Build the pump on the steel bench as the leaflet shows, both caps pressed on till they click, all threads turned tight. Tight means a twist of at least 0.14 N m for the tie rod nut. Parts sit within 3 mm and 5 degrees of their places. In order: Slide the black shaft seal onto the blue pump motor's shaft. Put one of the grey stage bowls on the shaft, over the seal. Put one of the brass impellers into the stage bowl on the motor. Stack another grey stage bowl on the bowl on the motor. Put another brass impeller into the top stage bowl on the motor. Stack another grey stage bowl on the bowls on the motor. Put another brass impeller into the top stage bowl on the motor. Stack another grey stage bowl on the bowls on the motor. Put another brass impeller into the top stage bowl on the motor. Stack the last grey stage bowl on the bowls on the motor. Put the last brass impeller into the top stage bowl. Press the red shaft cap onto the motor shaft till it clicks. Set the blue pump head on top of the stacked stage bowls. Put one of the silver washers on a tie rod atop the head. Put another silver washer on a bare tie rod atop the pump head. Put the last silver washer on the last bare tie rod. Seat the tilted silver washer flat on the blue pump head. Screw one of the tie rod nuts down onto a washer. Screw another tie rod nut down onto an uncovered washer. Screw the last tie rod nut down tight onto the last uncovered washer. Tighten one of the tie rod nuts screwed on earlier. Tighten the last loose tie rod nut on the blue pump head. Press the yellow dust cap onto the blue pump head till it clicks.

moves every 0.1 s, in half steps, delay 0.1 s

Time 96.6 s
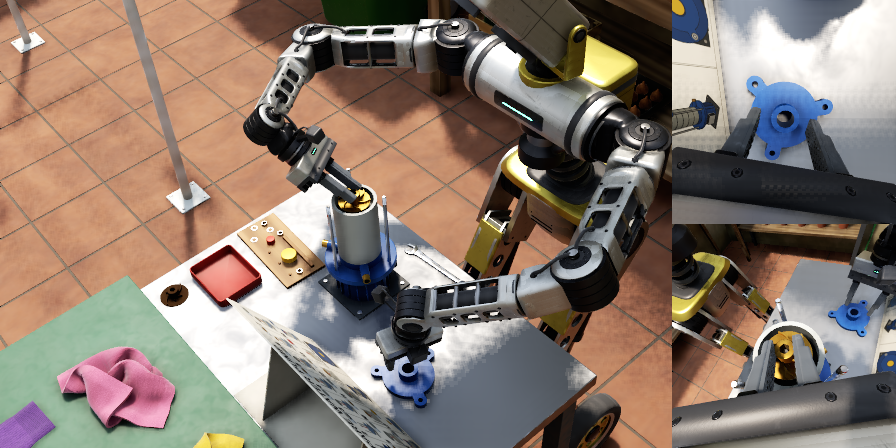C546 R485795552572564475467500406021e467766635 L503846492490597524592500540054e573763467

hold
hold
R500510500
R500520502
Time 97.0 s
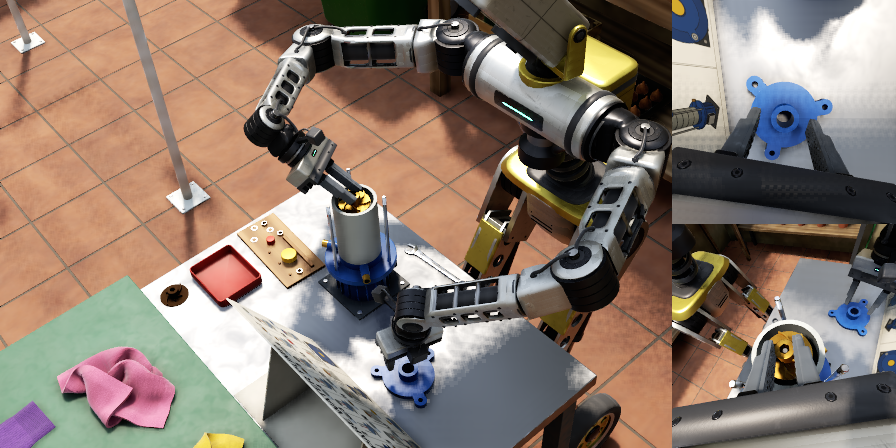C546 R485795552572564475467500406021e467767635 L503846493490597524592500540054e573763467

R500520502
R500516500500500500510
R500508500500500500508
hold
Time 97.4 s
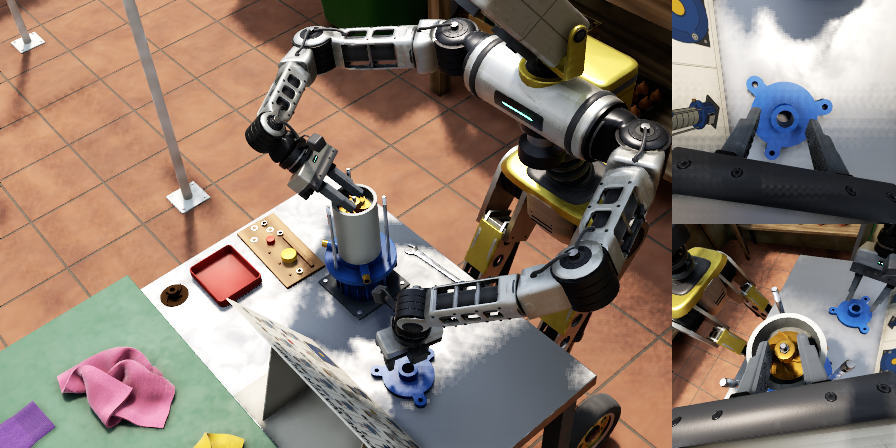C546 R485799552572564475467500406031e467768635 L503846493490597524592500540054e573763467

hold
R498498500
R490486503
R482474507
R467466512
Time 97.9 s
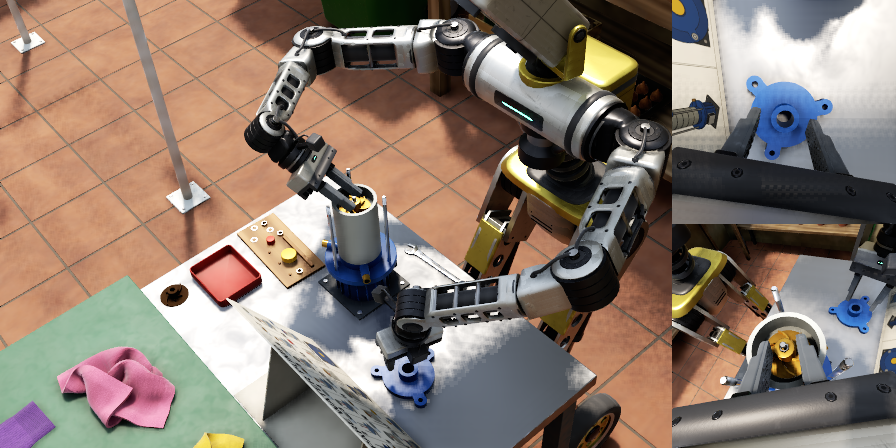C546 R484798553572564475467500406029e467768635 L503846492490597524592500540054e573763467

R451464517
R432464524
R418470527500502502500
R412482531502510506500
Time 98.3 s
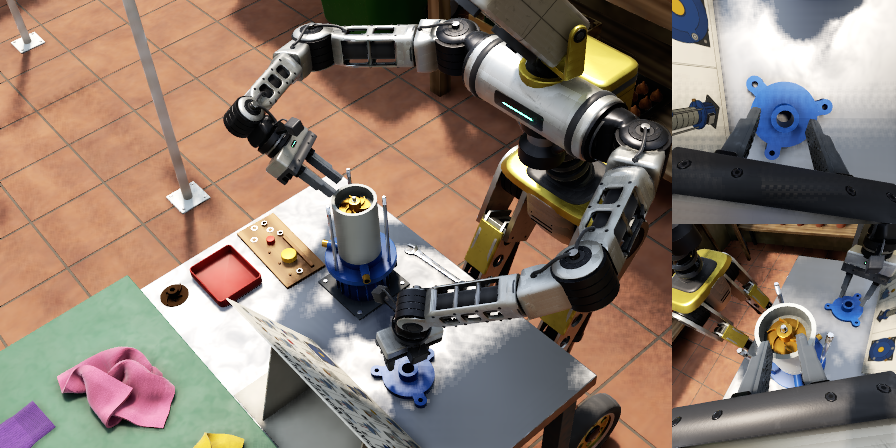C546 R474791557572564474467500406029e466765634 L503846493490597524592500540054e573763467

R414496531505518512500
R428514528511530521500e504484528
R444532525515538525500e511486545
R453542523517542525500
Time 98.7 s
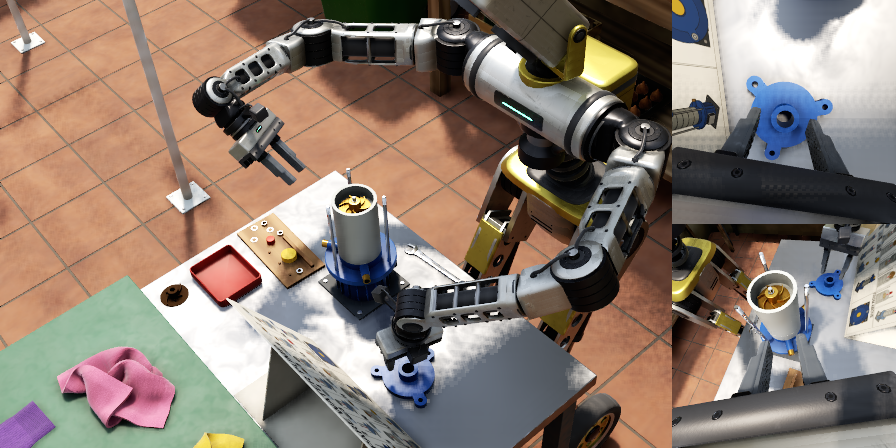C546 R456790563562571468454500411029e467762636 L503846492490597524592500540054e573763467

R457548523519544525500
R458554526519544523500
R460564530521542521500
R460578534525542519500
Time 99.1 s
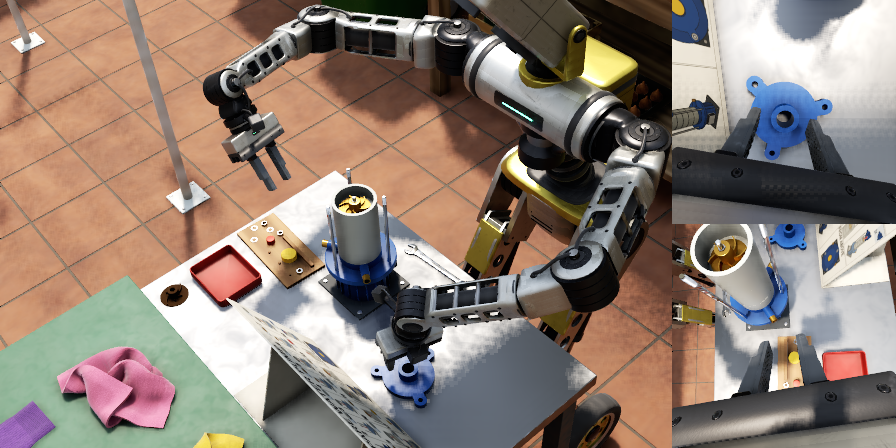C546 R446800568536585462428500431029e470762646 L503846493490597524592500540054e573763467

R462588536525542518500
R466596536527540516500
R470600536527540514500
R474602535527542512500
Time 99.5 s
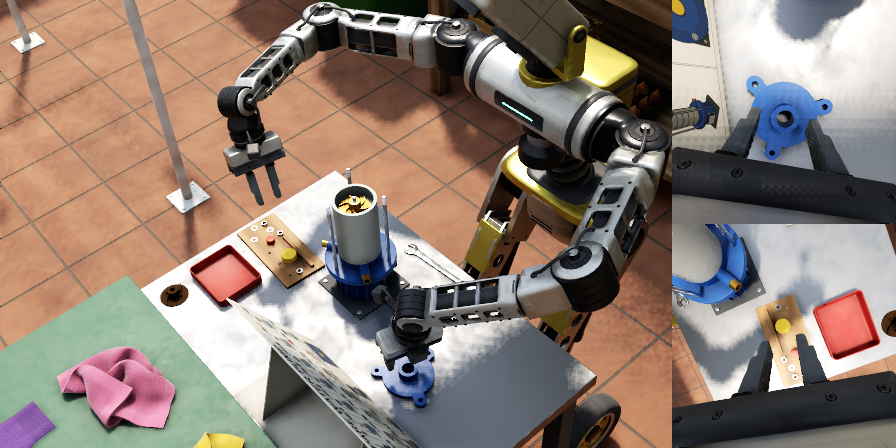C546 R438819576514595472410500456029e472764650 L503846493490597524592500540054e573763467

R476600533529542510500e493514482
R480592527528538506500e490514471
R485580521524532503500
R491560517518524503500
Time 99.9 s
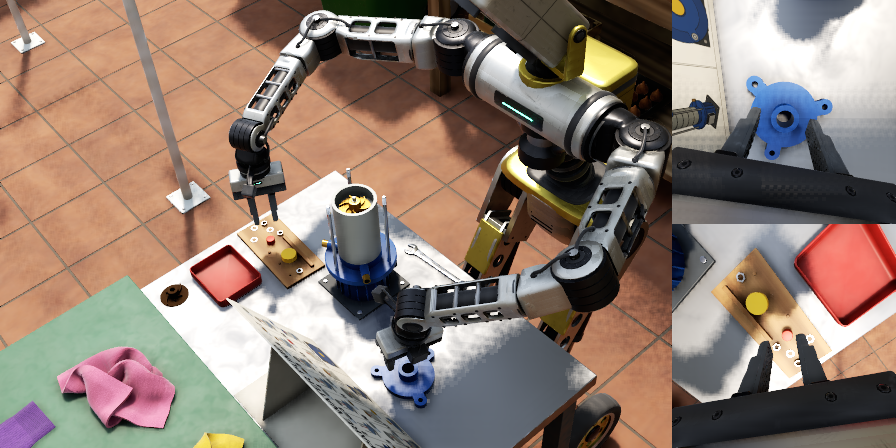C546 R433840583502600491401500485029e470768647 L503846492490597524592500540054e573763467

R495538512510516503500
R500518506504508500500
R500506502502502500500
R500500498
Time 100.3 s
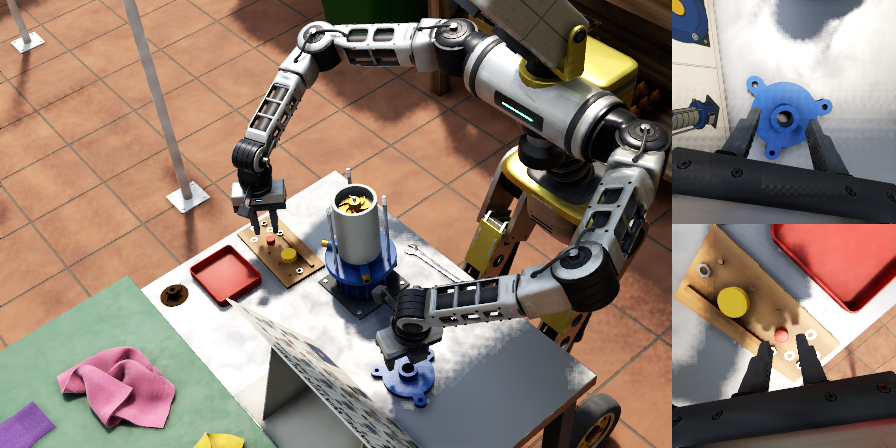C546 R432850586500600500400500499029e469771643 L503846493490597524592500540054e573763467

hold
hold
hold
R500506500500512500500
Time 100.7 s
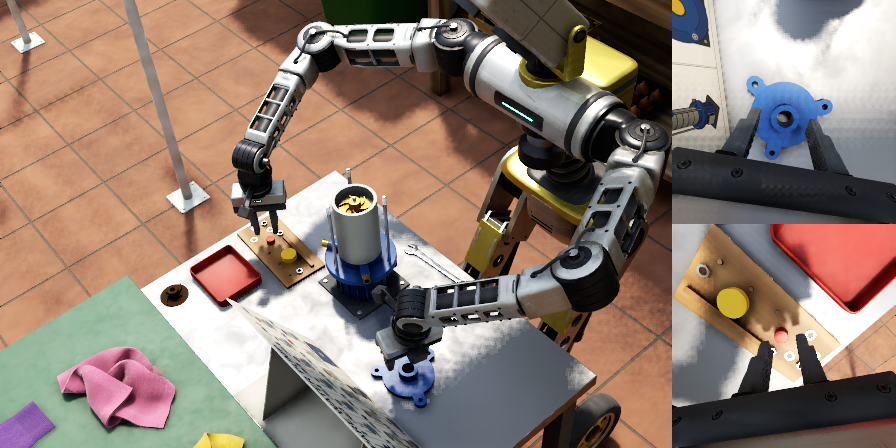C546 R432850586500600500400500499029e469771642 L503846493490597524592500540054e573763467

R502512500500528500500
R504520500500540500500
R504522500500544500500
R504522502500536500500
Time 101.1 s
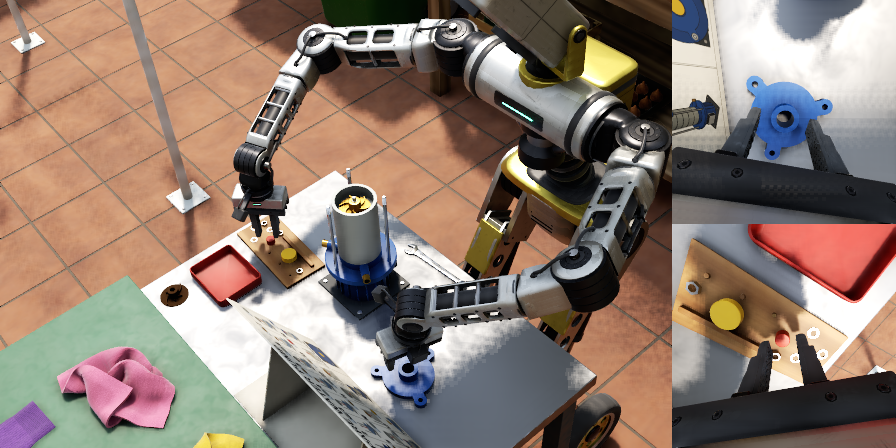C546 R432853586500600500402500521029e469772642 L503846493490597524592500540054e573763467

R502520502500524500500
R502518502500514500500
R500514500500506500492
hold
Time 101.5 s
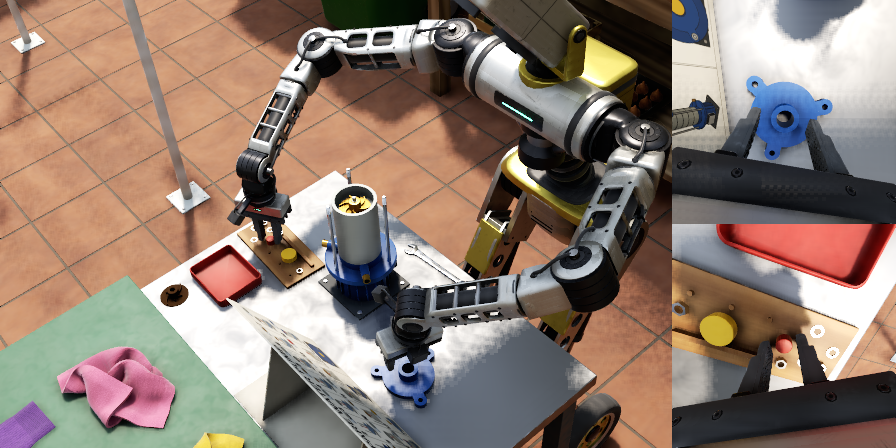C546 R433857586500600500407500537023e469774641 L503846493490597524592500540054e573763467

R500502500500500500492
hold
R500500500500500500492
hold
R500498500
R500484500
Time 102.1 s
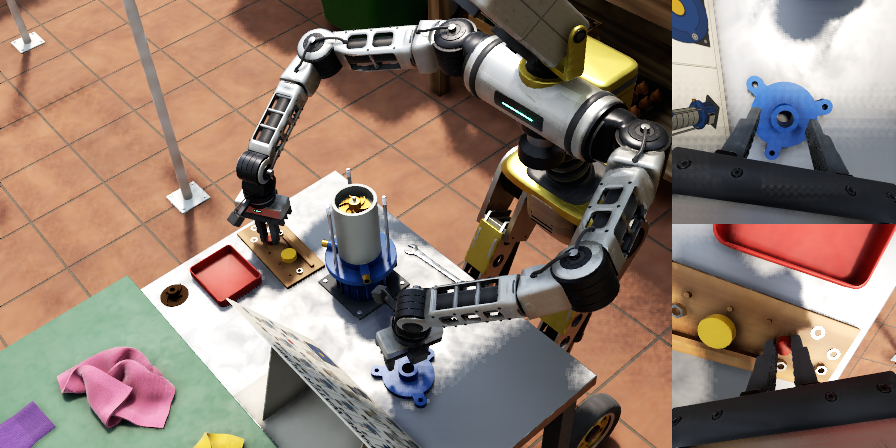C546 R433857586500600500407500537017e469774641 L503846493490597524592500540054e573763467

R500466500
R500442498
R498422496
R496406492
